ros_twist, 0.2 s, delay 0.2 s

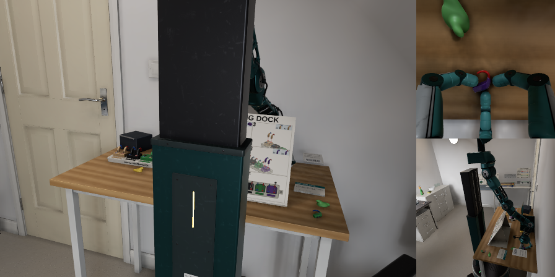R 428 -165 -1, 0 0 -100, 47 88 0, 28, tips 0 -23 136, 19 11 136, -19 11 136. Base. Camera -767 -223 446, 92 29 -27, 31 -95 3

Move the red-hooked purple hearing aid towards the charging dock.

twist: {linear: {x: 0.000, y: 0.000, z: 0.000}, angular: {x: 0.00, y: 0.00, z: 0.00}}
gripper: {position: 0.019}
thumb: {thumb_x: 0.000, thumb_y: 0.000, thumb_z: 0.000}
index: {index_x: 0.000, index_y: 0.000, index_z: 0.000}
middle: {middle_x: 0.000, middle_y: 0.000, middle_z: 0.000}
cmd_vel: {linear: {x: 0.000, y: 0.000}, angular: {z: 0.00}}
